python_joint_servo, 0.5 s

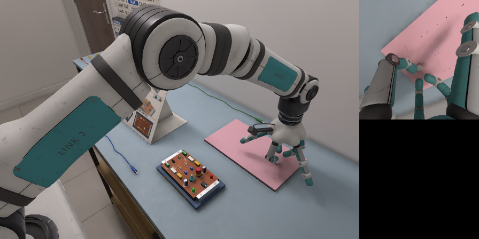R joints 9 56 68 0 57 -8, 725 -102 844, -1 0 -100, 100 -1 -1, 22, tips 0 -20 133, 113 -37 129, 11 16 133, -11 15 132, -113 -37 129. Torso joints 653. Base. Camera 195 -317 1403, 47 64 -61, 77 -63 -7
arm.servo_j([0.153, 0.970, 1.183, -0.001, 0.992, -0.140])
arm.gripper.move(0.022)
arm.move_thumb(0.000, -0.020, 0.133)
arm.move_index(0.113, -0.037, 0.129)
arm.move_middle(0.011, 0.016, 0.133)
arm.move_ring(-0.011, 0.015, 0.132)
arm.move_little(-0.113, -0.037, 0.129)
torso.move(0.653)
base.move(0.000, 0.000, 0.000)

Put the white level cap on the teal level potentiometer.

arm.servo_j([0.152, 0.985, 1.183, -0.001, 0.974, -0.140])
